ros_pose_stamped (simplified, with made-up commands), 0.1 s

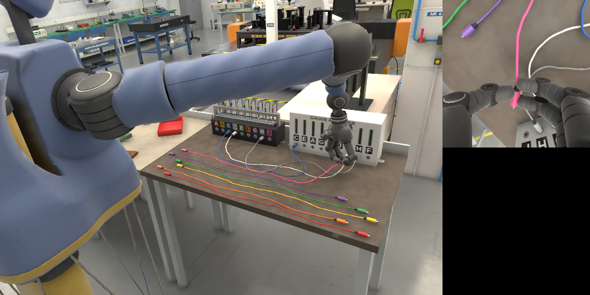R 797 -600 78, 1 -14 -99, 58 81 -11, 2, tips 0 -14 159, 15 9 159, -15 12 160. Base. Camera -346 -898 779, 70 55 -47, 57 -81 -10
pose: {position: {x: 0.7971, y: -0.5998, z: 0.0779}, orientation: {x: 0.301, y: 0.951, z: -0.064, w: 0.027}}
gripper: {position: 0.0023}
thumb: {thumb_x: 0.0000, thumb_y: -0.0140, thumb_z: 0.1586}
index: {index_x: 0.0152, index_y: 0.0095, index_z: 0.1591}
middle: {middle_x: -0.0152, middle_y: 0.0123, middle_z: 0.1604}
base: {forward: 0.0000, left: 0.0000, turn_left: 0.000}

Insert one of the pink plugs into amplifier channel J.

pose: {position: {x: 0.8164, y: -0.5852, z: 0.0789}, orientation: {x: 0.221, y: 0.972, z: -0.067, w: 0.031}}
gripper: {position: 0.0000}
thumb: {thumb_x: 0.0000, thumb_y: 0.0099, thumb_z: 0.1413}
index: {index_x: 0.0152, index_y: -0.0086, index_z: 0.1480}
middle: {middle_x: -0.0152, middle_y: -0.0086, middle_z: 0.1476}
